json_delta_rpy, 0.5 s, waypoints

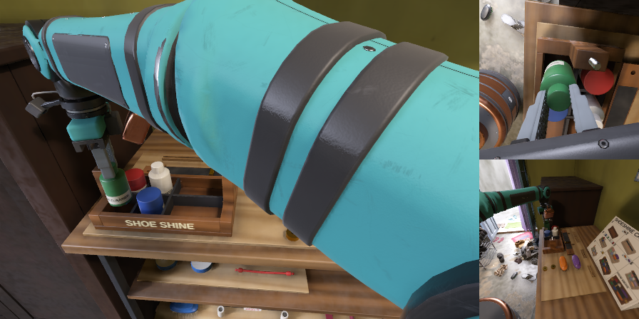R 373 772 955, 0 0 -100, 79 62 0, 27. Camera 98 366 1245, 77 32 -55, 38 -92 -1

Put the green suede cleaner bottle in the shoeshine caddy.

{"arm": {"position": {"x": 0.2, "y": -0.5, "z": -35.5}, "grip": 0.00}}
